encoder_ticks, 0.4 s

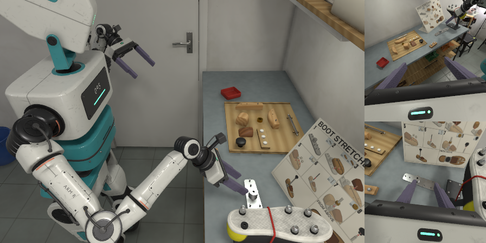R joints 50 29 -51 99 -149 75 36, 634 -125 148, 67 15 -73, 25 -97 3, 60. L joints -40 27 108 144 -56 101 -20, 204 377 321, 74 -32 -59, -40 -91 -2, 128. Torso joints 391. Base. Camera 525 -704 843, -11 79 -60, 99 11 -4
2622,2383,1468,3176,349,2901,2456,60,1590,2358,3280,3682,1407,3200,1822,128,391,0,0,2048

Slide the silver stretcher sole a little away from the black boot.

2635,2271,1432,2975,320,2782,2420,54,1590,2358,3281,3682,1408,3201,1822,128,391,0,0,2048
